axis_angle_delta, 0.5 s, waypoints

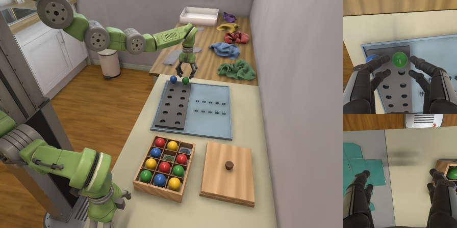R 459 -292 148, 0 0 -100, 0 100 0, 126, tips 18 -74 147, 18 74 147, -18 74 147, -18 -74 147. L 510 595 101, -1 0 -100, 100 -6 -1, 43, tips 18 29 147, 18 -29 146, -18 -29 147, -18 29 147. Base. Camera 679 -495 784, -17 72 -67, 97 23 0

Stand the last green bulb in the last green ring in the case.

right position: 0.0 0.0 0.0; rotation: 0.67 -0.74 0.07 0.1
left position: -0.1 0.0 -3.5; gripper: 4.1; thumb: 0.0 -0.2 0.0; index: 0.0 0.1 0.0; middle: 0.0 0.2 0.0; ring: 0.0 -0.2 0.0
base: 0.0 0.0 0.0
